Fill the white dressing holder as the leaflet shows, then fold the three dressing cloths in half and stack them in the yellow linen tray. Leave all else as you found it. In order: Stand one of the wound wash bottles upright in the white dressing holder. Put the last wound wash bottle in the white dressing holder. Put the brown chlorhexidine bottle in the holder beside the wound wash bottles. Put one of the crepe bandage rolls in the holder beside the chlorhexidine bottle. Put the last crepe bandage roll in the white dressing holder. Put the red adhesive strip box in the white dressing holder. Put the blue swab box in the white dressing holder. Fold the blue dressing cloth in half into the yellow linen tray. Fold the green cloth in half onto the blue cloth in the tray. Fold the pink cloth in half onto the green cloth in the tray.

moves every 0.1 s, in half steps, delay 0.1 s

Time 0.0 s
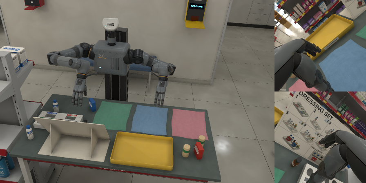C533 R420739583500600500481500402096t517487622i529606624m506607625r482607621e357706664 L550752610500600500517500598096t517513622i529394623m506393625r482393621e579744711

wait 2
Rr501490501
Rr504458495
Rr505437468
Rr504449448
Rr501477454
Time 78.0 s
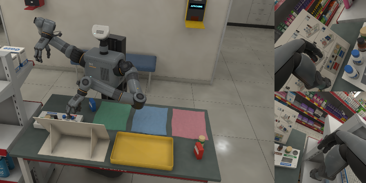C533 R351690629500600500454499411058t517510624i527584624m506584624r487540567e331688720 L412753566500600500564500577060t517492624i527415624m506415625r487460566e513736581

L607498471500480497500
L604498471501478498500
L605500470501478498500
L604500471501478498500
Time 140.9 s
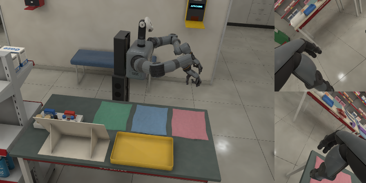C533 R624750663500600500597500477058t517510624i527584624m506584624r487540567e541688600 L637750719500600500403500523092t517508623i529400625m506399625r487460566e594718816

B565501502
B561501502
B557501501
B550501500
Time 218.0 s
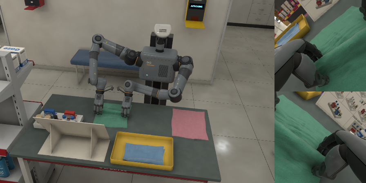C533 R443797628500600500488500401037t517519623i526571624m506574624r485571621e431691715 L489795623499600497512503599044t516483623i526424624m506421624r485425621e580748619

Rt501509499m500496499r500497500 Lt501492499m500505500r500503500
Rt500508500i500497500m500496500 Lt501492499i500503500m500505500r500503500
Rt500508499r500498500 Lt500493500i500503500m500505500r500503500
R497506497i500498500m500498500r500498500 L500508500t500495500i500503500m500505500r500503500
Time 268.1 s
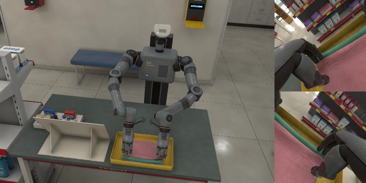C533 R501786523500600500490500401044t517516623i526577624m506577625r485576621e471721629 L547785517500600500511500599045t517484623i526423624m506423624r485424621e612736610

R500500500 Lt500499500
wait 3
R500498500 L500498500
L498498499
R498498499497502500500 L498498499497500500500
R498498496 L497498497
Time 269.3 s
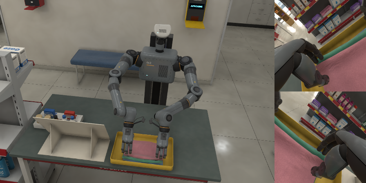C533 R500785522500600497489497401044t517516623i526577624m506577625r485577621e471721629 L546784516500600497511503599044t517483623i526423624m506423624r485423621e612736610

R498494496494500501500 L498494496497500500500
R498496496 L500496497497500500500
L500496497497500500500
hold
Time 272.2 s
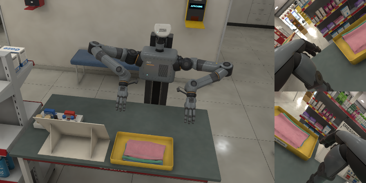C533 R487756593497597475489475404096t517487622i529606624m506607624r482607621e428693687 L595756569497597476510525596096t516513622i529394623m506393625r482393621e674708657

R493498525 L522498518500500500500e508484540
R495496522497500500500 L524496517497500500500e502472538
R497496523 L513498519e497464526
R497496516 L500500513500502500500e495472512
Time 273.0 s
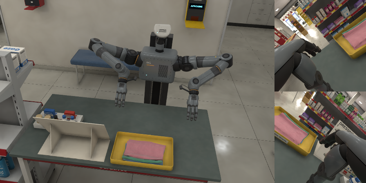C533 R485755601497596474489474404096t517487622i529606624m506607624r482607621e428691697 L600755575497596474511526596096t516513622i529394623m506393625r482393621e675698667

hold
hold
hold
hold
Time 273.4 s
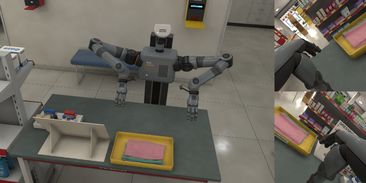C533 R486755601497596474489474404096t517487622i529606624m506607624r482607621e428691697 L600755575497596474510526596096t516513622i529394623m506393625r482393621e675698667

hold
hold
hold
hold
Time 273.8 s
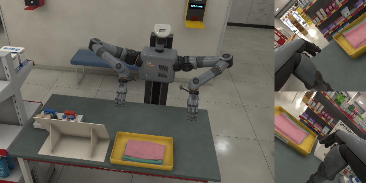C533 R486755601497596474489474404096t517487622i529606624m506607624r482607621e428691697 L600755575497596474510526596096t516513622i529394623m506393625r482393621e675698667

hold
hold
hold
hold
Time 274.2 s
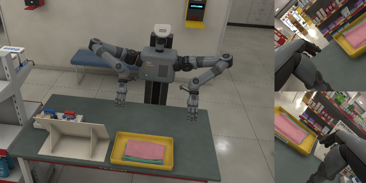C533 R486755601497596474489474404096t517487622i529606624m506607624r482607621e428691697 L600755575497596474510526596096t516513622i529394623m506393625r482393621e675698667

hold
hold
hold
hold
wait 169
done
